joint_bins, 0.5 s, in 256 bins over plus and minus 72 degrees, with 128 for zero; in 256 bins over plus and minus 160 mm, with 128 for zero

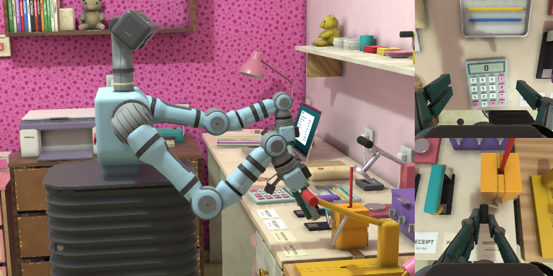R joints 37 13 100 14 -107 3, 531 -270 96, 49 2 -87, 1 -100 -1, 17. L joints 70 0 41 0 -106 0, 581 212 113, 10 0 -99, 0 -100 0, 120. Torso joints 237. Camera 35 -1960 657, 12 97 -19, 99 -12 -2

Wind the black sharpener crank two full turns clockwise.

130 142 123 142 131 129 1 129 128 126 128 129 128 255 128
